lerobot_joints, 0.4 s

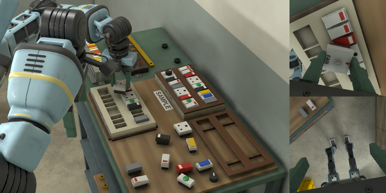R joints 143 18 -71 89 -64 115 -99, 427 -62 359, 0 0 -100, 0 -100 0, 110. L joints 117 75 -84 108 -89 94 112, 455 421 94, 0 0 -100, 98 -20 0, 44. Torso joints 389. Base. Camera 628 -751 934, -6 79 -60, 100 6 -2
{"right_j1.pos": 143.4, "right_j2.pos": 18.1, "right_j3.pos": -71.4, "right_j4.pos": 89.3, "right_j5.pos": -64.1, "right_j6.pos": 114.5, "right_j7.pos": -99.0, "right_grip.pos": 100, "left_j1.pos": 116.7, "left_j2.pos": 74.8, "left_j3.pos": -84.3, "left_j4.pos": 108.3, "left_j5.pos": -89.1, "left_j6.pos": 94.0, "left_j7.pos": 112.1, "left_grip.pos": 40, "t1.pos": 388.7, "forward.pos": 0.0, "left.pos": 0.0, "turn_left.pos": 0.0}

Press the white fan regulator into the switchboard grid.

{"right_j1.pos": 143.4, "right_j2.pos": 18.1, "right_j3.pos": -71.4, "right_j4.pos": 89.3, "right_j5.pos": -64.1, "right_j6.pos": 114.5, "right_j7.pos": -99.0, "right_grip.pos": 100, "left_j1.pos": 115.1, "left_j2.pos": 84.1, "left_j3.pos": -82.8, "left_j4.pos": 116.7, "left_j5.pos": -88.3, "left_j6.pos": 94.1, "left_j7.pos": 138.5, "left_grip.pos": 31, "t1.pos": 388.7, "forward.pos": 0.0, "left.pos": 0.0, "turn_left.pos": 0.0}
